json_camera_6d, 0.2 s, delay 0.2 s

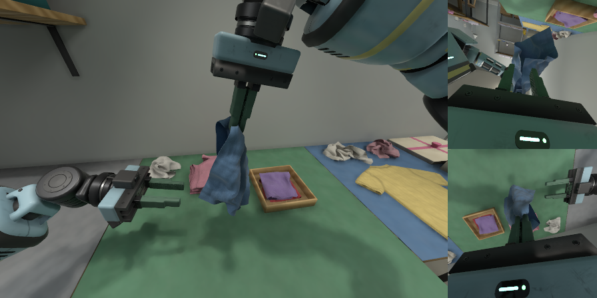R 23 -43 264, -18 83 53, -97 -6 -23, 2. L -103 97 326, 99 9 11, -4 -57 82, 33. Base. Head -6 34. Camera 502, 0 -83 -56
{"right": {"position": [0.023, -0.043, 0.264], "rotation": [0.158, 0.558, -0.815, -0.971, -0.061, -0.230], "gripper": 0.002}, "left": {"position": [-0.103, 0.097, 0.326], "rotation": [-0.136, 0.820, 0.556, -0.037, -0.565, 0.824], "gripper": 0.033}, "base": [0.000, 0.000, 0.000], "head": [-0.098, 0.599]}

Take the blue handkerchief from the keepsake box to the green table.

{"right": {"position": [0.023, -0.044, 0.264], "rotation": [0.158, 0.558, -0.815, -0.971, -0.061, -0.230], "gripper": 0.005}, "left": {"position": [-0.060, 0.099, 0.328], "rotation": [-0.108, 0.819, 0.563, -0.023, -0.568, 0.822], "gripper": 0.033}, "base": [0.000, 0.000, 0.000], "head": [-0.098, 0.599]}
